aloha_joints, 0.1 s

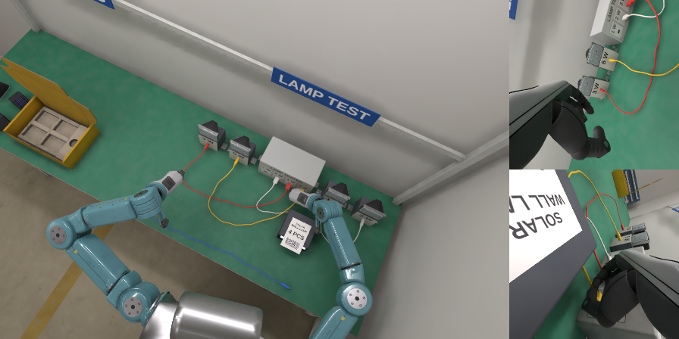R joints 113 21 -97 64 112 -45 -65, 730 -52 32, 43 0 -90, -1 100 -1, 0, tips 20 38 105, 20 52 106, 6 44 64. L joints 129 79 -74 130 74 -94 22, 504 375 191, 12 42 -90, -96 27 0, 15, tips 17 -26 106, 17 -68 107, 6 -43 74. Torso joints 89. Base. Camera 283 10 1289, 34 11 -93, 45 -89 6
[2.245, 1.384, -1.294, 2.273, 1.298, -1.632, 0.391, 0.16, 0.017, -0.026, 0.106, 0.017, -0.068, 0.107, 0.006, -0.043, 0.074, 1.980, 0.374, -1.685, 1.125, 1.958, -0.790, -1.126, 0.00, 0.020, 0.038, 0.105, 0.020, 0.052, 0.106, 0.006, 0.044, 0.064, 0.089, 0.000, 0.000, 0.000]

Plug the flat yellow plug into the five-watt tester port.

[2.242, 1.380, -1.297, 2.268, 1.294, -1.629, 0.390, 0.16, 0.017, -0.026, 0.106, 0.017, -0.068, 0.107, 0.006, -0.043, 0.074, 1.969, 0.348, -1.665, 1.050, 1.974, -0.809, -1.175, 0.00, 0.021, 0.059, 0.091, 0.024, 0.032, 0.092, 0.006, 0.045, 0.063, 0.089, 0.000, 0.000, 0.000]
